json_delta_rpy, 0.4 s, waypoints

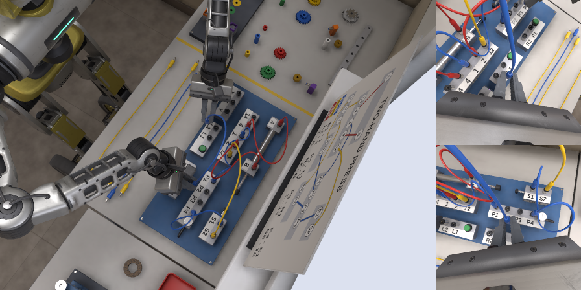R 533 -109 107, 53 17 -83, 39 -92 6, 11. L 471 79 105, 23 -50 -83, -92 -39 -2, 11. Base. Camera 649 -335 1163, -10 32 -94, 86 50 8

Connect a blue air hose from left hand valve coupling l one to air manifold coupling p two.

{"right": {"position": {"x": 33.4, "y": 11.0, "z": -14.6}, "rotation": {"roll": 5.8, "pitch": -4.1, "yaw": -4.2}, "grip": 0.00}, "left": {"position": {"x": 24.8, "y": -20.8, "z": -14.2}, "rotation": {"roll": -5.8, "pitch": -1.3, "yaw": 1.5}, "grip": 0.00}}
